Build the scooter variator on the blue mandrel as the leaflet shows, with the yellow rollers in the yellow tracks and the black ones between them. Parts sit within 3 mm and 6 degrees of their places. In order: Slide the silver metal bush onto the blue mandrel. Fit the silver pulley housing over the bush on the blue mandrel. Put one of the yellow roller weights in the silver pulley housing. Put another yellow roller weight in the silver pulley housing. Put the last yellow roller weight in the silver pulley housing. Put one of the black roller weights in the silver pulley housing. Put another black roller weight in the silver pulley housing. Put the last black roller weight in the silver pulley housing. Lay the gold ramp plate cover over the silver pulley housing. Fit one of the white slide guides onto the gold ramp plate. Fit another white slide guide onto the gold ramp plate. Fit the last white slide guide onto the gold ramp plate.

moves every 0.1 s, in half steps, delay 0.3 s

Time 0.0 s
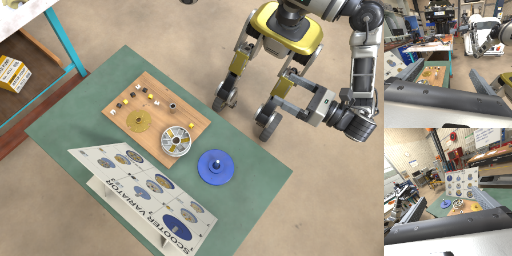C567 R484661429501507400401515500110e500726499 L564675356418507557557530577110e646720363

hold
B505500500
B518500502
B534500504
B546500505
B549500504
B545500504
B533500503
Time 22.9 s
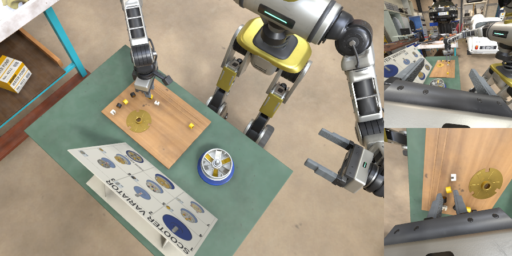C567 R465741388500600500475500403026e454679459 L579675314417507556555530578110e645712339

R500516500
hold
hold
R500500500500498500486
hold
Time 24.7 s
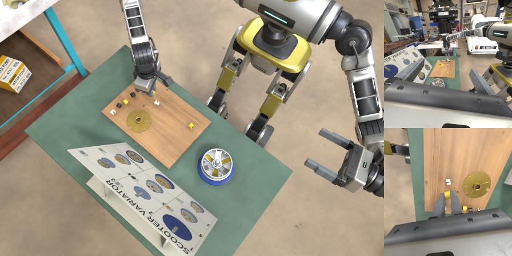C567 R469732382503600498464500407014e453678454 L579675314417507556555530578110e645712339

R548498438494534491500e512502448
R548500438495534494500
R550500440495536494500
R550500440493534493500
R548498438492534494500
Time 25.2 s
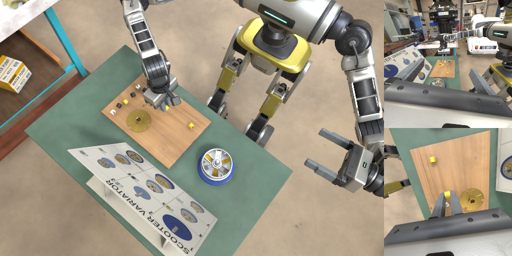C567 R482730365509599493436500423014e456679438 L579675314417507556555530578110e645712339

R548500438491536496500
R550500440491536496500
R548500441493534495500
R547498440492534497500
R548498438490534498500
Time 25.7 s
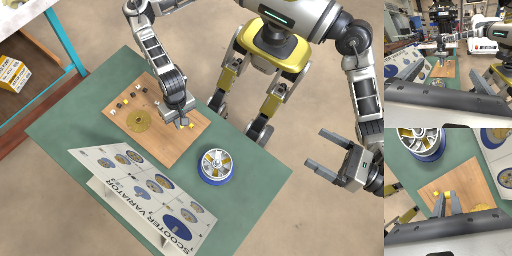C567 R495730348510598483414500448014e461681424 L579675314417507556555530578110e645711339

R550498440490534498500
R550500440491534499500
R548500438491536499500
R547498440491536499500
R547500443491532499500
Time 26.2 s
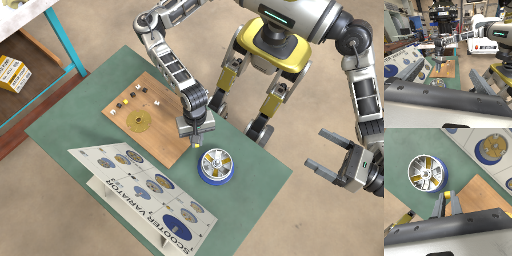C567 R509730331506596472402500479014e471683410 L579675314417507556555530578110e645711339

R542506451492528501500
R531512463494522501500
R519516477496514499500
R509520487497508500500
R503516495
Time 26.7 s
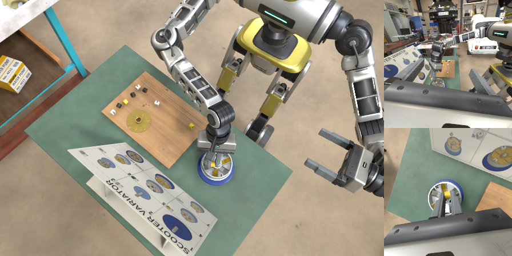C567 R521730315496593465400500510014e485683396 L579675314417507556555530578110e645711339

R501510498
hold
hold
hold
hold
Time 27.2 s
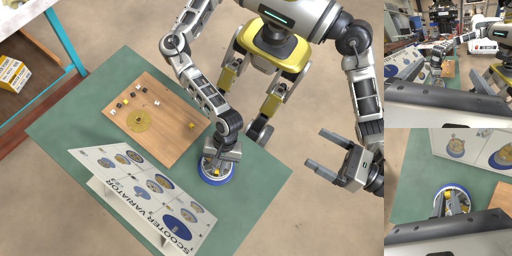C567 R524734312493593463402500517014e490685394 L579675314417507556555530578110e645711339

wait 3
R497514500
R497528500
R498532499
R500526500
R500518500
R500514500
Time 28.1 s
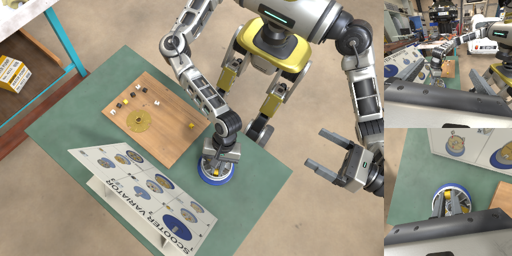C567 R523737312493593463401500517014e490686394 L579675314417507556555530578110e645711339

hold
hold
hold
R500500500500500500503
hold
